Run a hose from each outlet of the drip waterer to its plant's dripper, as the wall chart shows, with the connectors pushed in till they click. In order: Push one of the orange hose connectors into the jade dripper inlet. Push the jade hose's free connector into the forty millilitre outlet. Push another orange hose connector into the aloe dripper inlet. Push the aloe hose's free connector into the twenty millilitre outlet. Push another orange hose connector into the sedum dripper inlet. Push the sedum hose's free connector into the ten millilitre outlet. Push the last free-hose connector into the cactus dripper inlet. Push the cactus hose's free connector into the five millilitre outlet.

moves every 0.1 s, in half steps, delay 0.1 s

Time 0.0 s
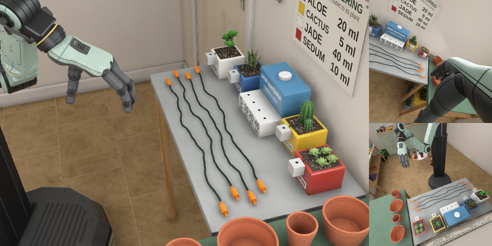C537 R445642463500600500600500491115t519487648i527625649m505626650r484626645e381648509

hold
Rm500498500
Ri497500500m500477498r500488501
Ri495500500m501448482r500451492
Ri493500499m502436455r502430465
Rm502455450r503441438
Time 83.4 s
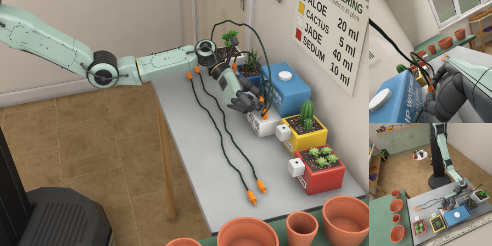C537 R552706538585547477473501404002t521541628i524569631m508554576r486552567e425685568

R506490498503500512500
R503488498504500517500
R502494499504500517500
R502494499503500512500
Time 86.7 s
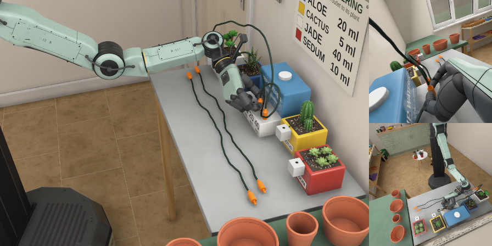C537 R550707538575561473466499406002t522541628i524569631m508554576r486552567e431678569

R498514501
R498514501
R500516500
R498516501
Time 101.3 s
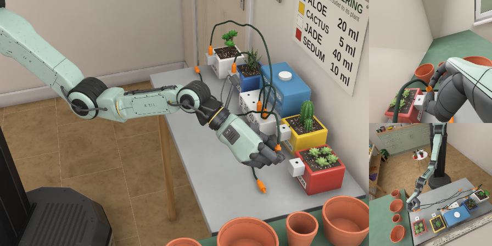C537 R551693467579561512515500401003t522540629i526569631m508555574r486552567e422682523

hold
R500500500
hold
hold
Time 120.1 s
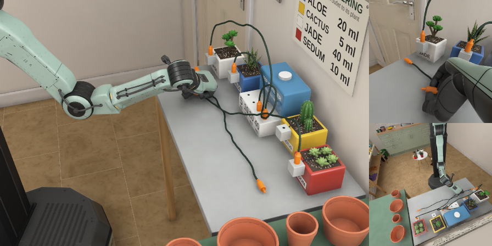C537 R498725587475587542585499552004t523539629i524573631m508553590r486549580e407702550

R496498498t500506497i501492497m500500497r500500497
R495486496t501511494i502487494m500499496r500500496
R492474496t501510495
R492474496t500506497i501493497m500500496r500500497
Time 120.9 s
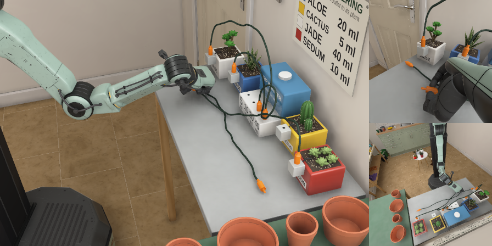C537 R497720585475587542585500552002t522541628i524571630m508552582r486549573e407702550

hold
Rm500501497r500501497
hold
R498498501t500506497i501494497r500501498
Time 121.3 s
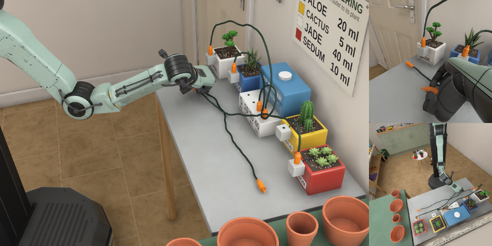C537 R496720585475587542585500552002t523541628i524571630m508552578r486550570e407702550

R492490498497498495500t501509496i502492496m500501499r500501499
R485478496489496488500i502491496r500501499
R481462489483496478500t501511495i502490495
R481448482477494472500t501513494i501488494
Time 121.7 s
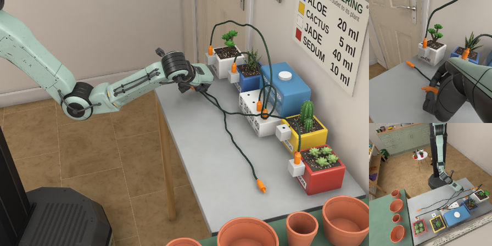C537 R495717585478590538585498553002t522541628i525570630m508554576r486551568e406703550

R493442471471492464500t502515493i502486493
R508442461468490459500t502517492i503484492
R518442455465490458500t502518490i503483490
R524444453464490457500t503520489i503481489
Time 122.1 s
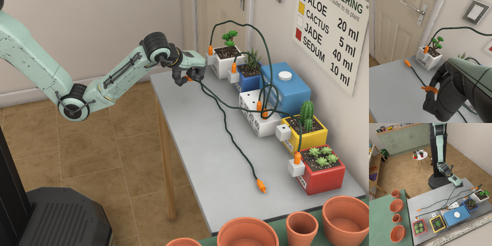C537 R495705578503598518580487559001t522542628i526570630m508554576r486552568e403705551

R527448453464490457500
R530454456464490457500t505521489i501481489
R543466459465492458500t504521489
R557482462468492459500
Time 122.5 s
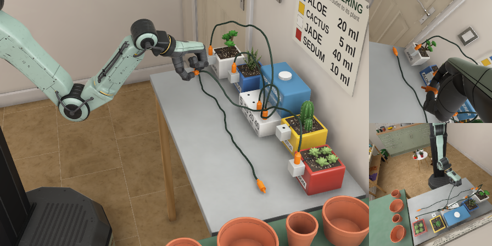C537 R502693566535593492569480570001t522542628i524569630m508554576r486552568e403705551

R573500466469492461500
R585514469470492462500
R593520474471492464500
R595524473473494463500
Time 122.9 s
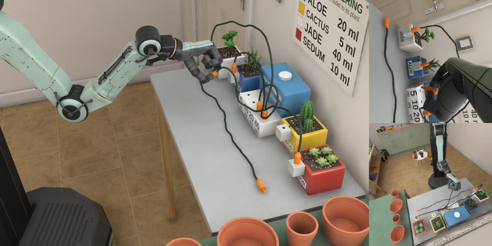C537 R519692558561575475558479579001t522542628i524569630m508554576r486552568e402705551

R592526472474494465500
R586526474476494468500
R570524479482494473500
R552524484488496482500
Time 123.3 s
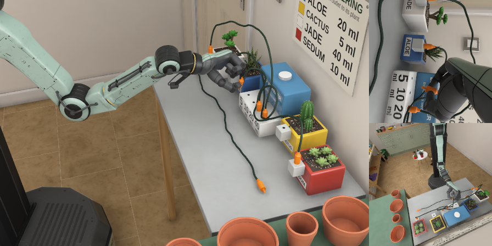C537 R540696551578551465549483585001t522542628i524569630m508554576r486552568e405704550

R529518490495498489500
R514512496
Rt504520490i504482490m500500499
R503502501500500500500t503516492i503486492r500501499
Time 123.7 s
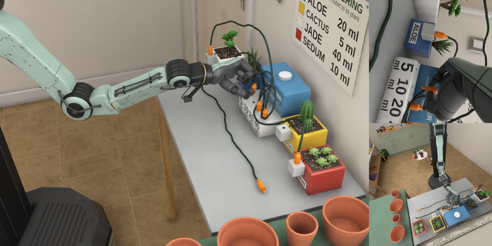C537 R548699549583542464546484587001t522542628i524569630m508554576r486552568e407702549

Rt502511495i502490495m500501498r500501498
Rt502510496i502491496
Rm501500500r500499500
Rm500499501
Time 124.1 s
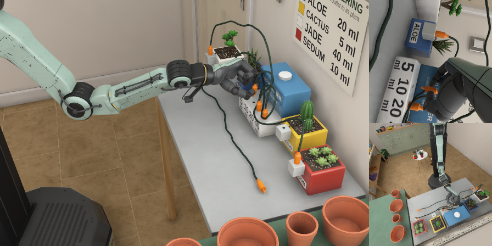C537 R548699549583542464546484587002t522542628i525570630m508555574r486553566e407702549

hold
R502502499
hold
R500500500
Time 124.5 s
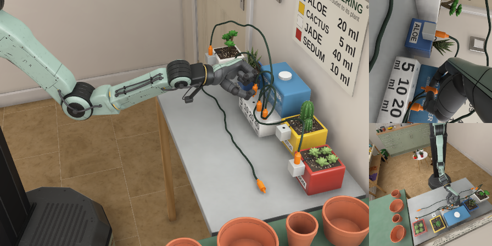C537 R548699548583542464546484587001t522542629i525570631m508554575r486551567e407702549

hold
hold
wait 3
R500506500496500491500
R498514501492500481500
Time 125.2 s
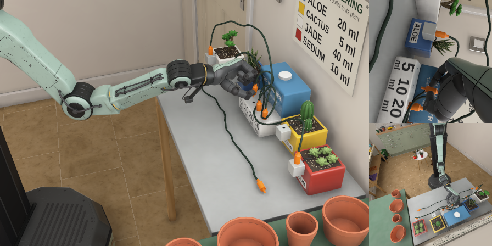C537 R548700549584539463546483587001t522542629i525570631m508554575r486551567e406703549

R497518499492500484500t502511495i501489494r500500501
R497514499494500492500
R500514500498500497500t502510495i501490495
R501512502
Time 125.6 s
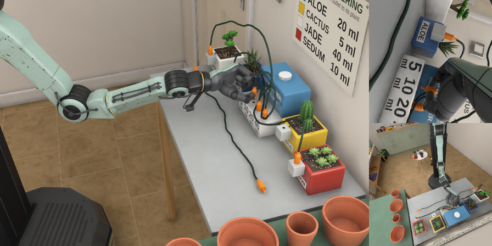C537 R548702548587531462544484588001t522542629i524570631m508554575r486551567e403705550

R500510500i502490495
R498510501
R500508500
R500506500
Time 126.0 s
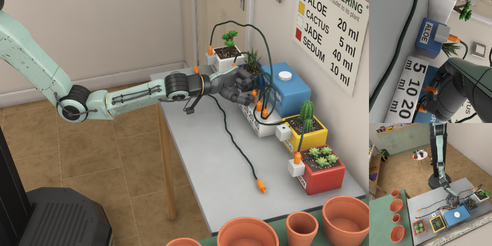C537 R548705549587531462544484588001t522541628i524570631m508554575r486551567e402705550

hold
R500504500t502511495i502489494
Rt503513494i503487493
Rt503516493i503485492
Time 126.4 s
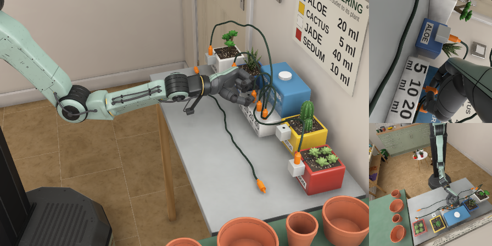C537 R548705549587531462544483588001t522542628i524570631m508554575r486551567e402705550

Rt503517491i503483490
Rt504519490i503481489
Rt504521488i504480487
Ri504480488
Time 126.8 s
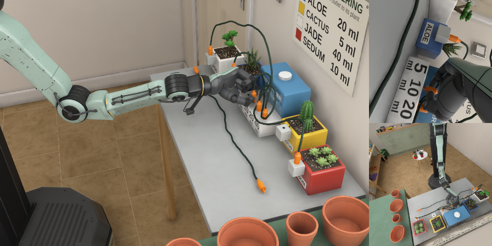C537 R548705549587531462544483588001t522542628i524570630m508554575r486551567e402705550

hold
R500508500
R500512500
R500514500
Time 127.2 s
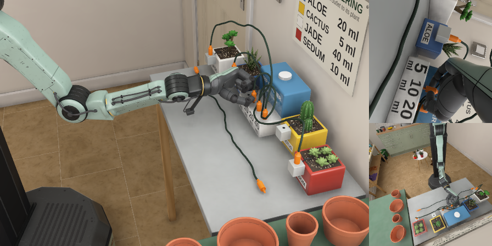C537 R548705549587531462544483588001t522542628i525570630m508554575r486551567e402705550

R500516500
R499514498502500499500
R499516498
R501518497503500501500
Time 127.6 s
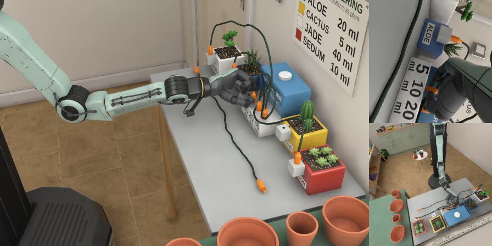C537 R548706549588530462544482588000t521542628i525570630m508554575r486551567e402706550

R501518497504500499500
R499520498504500499500
R498522497503500501500
R498522497503500501500
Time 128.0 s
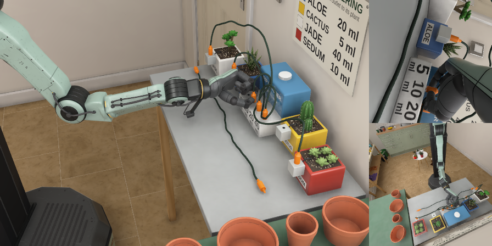C537 R548707548588530463544479587000t521543628i525570630m508554575r486551567e401706550

R498524497503500501500
R499526496503500501500
R501528497
R499528498
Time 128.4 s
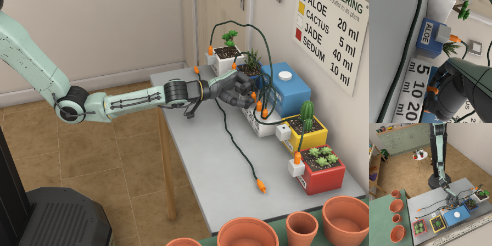C537 R548707548588530463544476587000t520543628i525570630m508554575r486551567e401706550

R499528498
hold
hold
R501514497t504513494i502486493
R499502496t501503499i500496499
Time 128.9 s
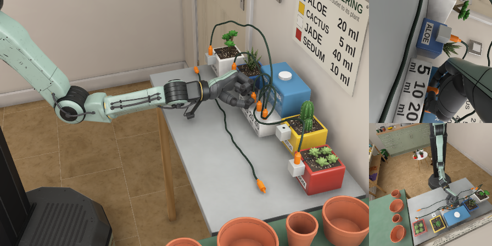C537 R548707548588530463544476587000t519543628i525570630m508554575r486551567e401706550

R499500496t500499500i500499500
Ri500500499
Rt500499499i500500499
Ri500500499
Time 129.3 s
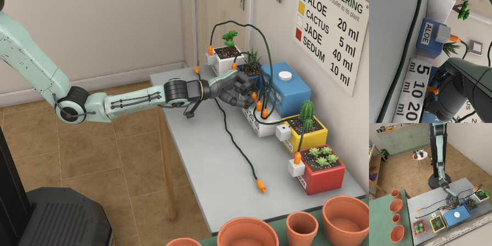C537 R548707548588531464544477587002t519542628i525572631m508554575r486551567e401706550

Rt500496500i500502500
Rt502495501i500504500m500499505r500498504
Ri499505500m500498508r500497507
Rt503498501m500498509r500497508
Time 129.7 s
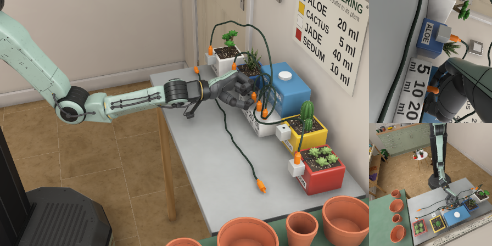C537 R548707548588531463544477587007t519538628i525575631m508554576r486551568e401706550

Ri499502499m500500507r500499507
Ri499500499m500501506r500500505
Ri500499500
Ri500498501m500500503r500500502
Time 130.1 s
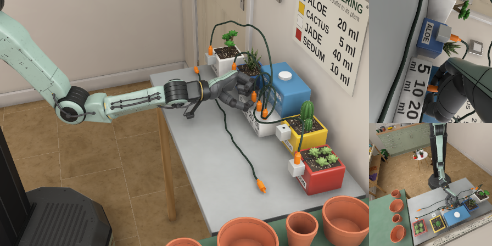C537 R548707548588531463544477587010t522536629i523579630m508552587r486548578e401706550

hold
Ri500498500
hold
R501498502498498504500
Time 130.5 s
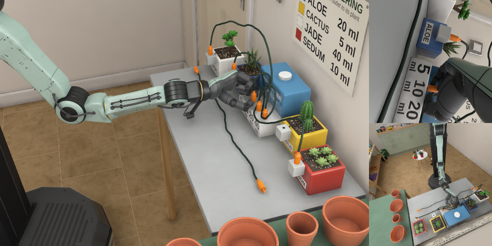C537 R548707548588531463544477587010t522536629i523577631m508552590r486548580e401706550

R501498502495496511500
R502496503492494520500
R504492502486494526500
R504490502486494529500
